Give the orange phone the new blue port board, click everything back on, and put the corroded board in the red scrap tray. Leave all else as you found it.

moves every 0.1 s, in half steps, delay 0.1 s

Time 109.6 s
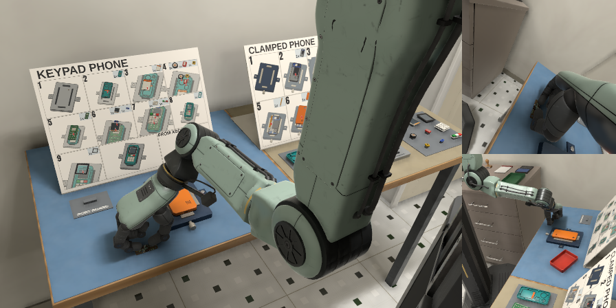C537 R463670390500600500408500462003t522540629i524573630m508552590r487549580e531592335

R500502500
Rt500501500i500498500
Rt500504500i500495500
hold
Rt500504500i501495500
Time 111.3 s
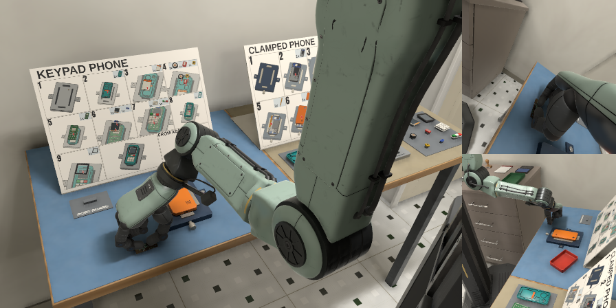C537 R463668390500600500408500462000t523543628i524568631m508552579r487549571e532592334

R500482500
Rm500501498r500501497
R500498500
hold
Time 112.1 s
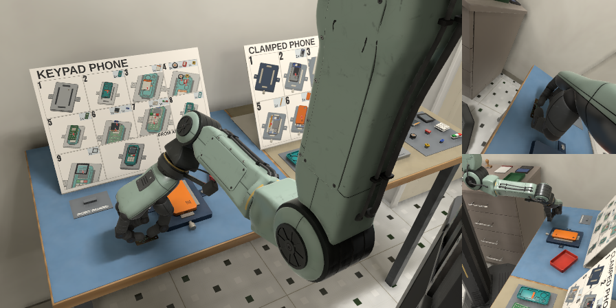C537 R465659393499600501408500462000t523543628i524568631m508553576r487551568e532591334

R550490577
R558500589
R558500591500502498500
R558500589
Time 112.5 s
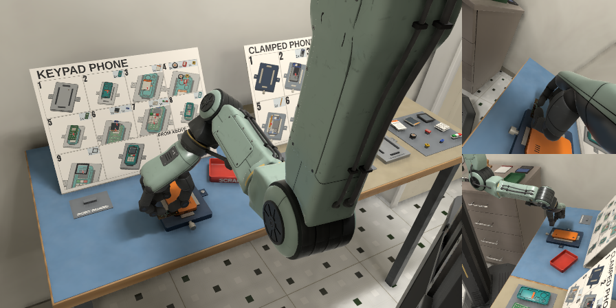C537 R476659410499600500407499463000t523543628i524568631m508553576r487551568e528591344

R560500589
R560500591499502496500
R560502591
R560502591
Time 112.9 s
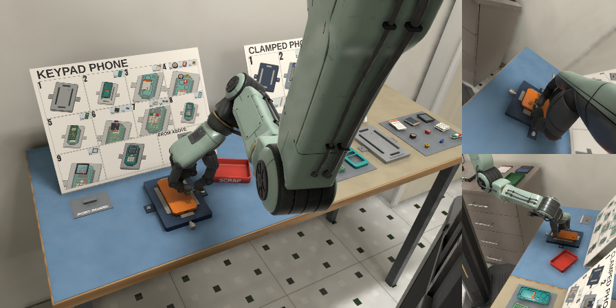C537 R489659430500600499407500464000t523543628i524568631m508553576r487551568e527589362

R558500589502502498500
R558498589
R557498583
R544498565
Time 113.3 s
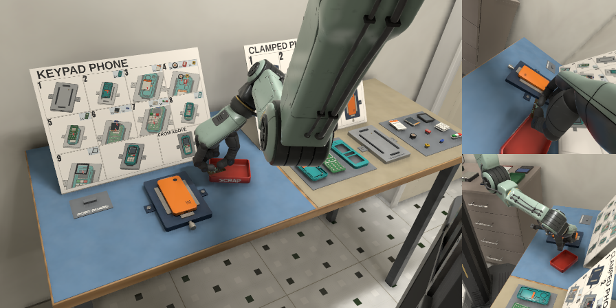C537 R502659449500600500406500465000t523543628i524568631m508553576r487551568e529582382

R528498544
R514500522
R505500507502502500500
hold
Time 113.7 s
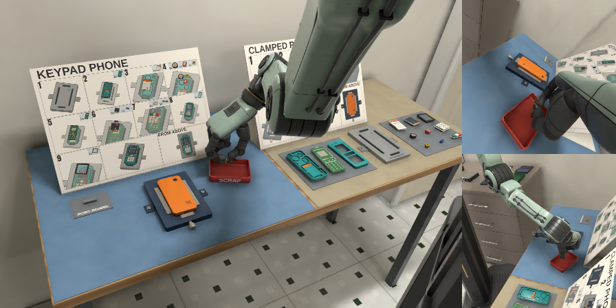C537 R506659455500600500406500466000t523543628i524568631m508553576r487551568e531578388

hold
R500500502
hold
hold
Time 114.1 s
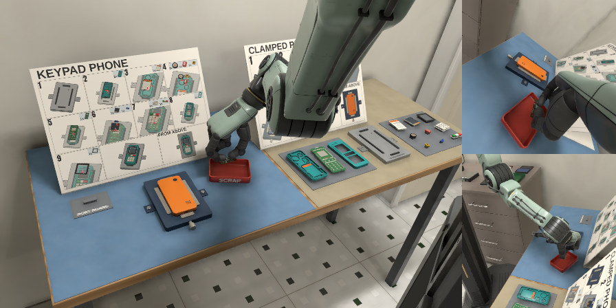C537 R506659456500600500406500466000t523543628i524568631m508553576r487551568e531578388

hold
R506514497500498500500
R513532494498496500500
R511540496
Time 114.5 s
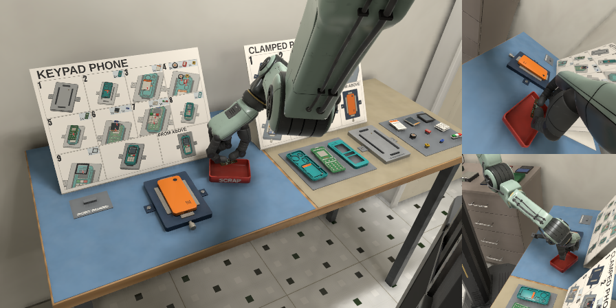C537 R507662455500600500407500464000t523543628i524568631m508553576r487551568e531577390

R504538499
R500528500502500498500
R500518498
hold
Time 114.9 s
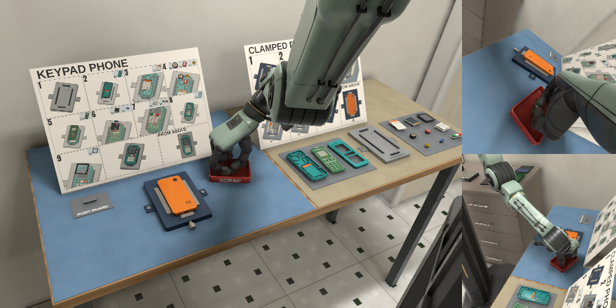C537 R508669455501600500407501464000t523543628i524568631m508553576r487551568e532575393

R500502500t501505498i501495498m500501500r500501500
Rt500502499i500498499m500501500r500501500
Rt500499500i500501500m500499500r500499500
Rm500499500r500499500
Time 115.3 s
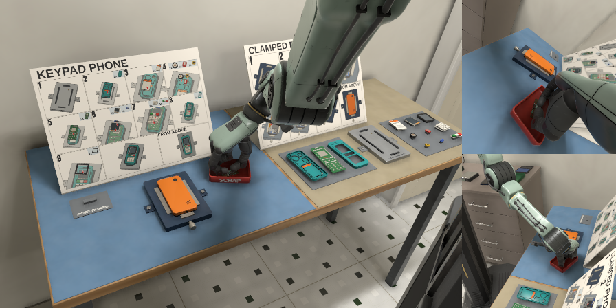C537 R508669455501600500407501464000t523543628i524568631m508553576r487551568e532575393

Rt500498500i500502500
Rt500498500i500503500m500500504r500499503
Rt500499500m500500507r500499506
Rm500498509r500500508
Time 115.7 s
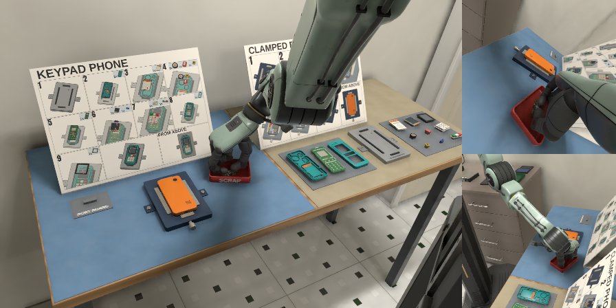C537 R508669455501600500407501464001t522541628i524571631m508553580r487550570e532575393

Rm500500507r500499507
Rm500500506r500499506
hold
Rm500500503
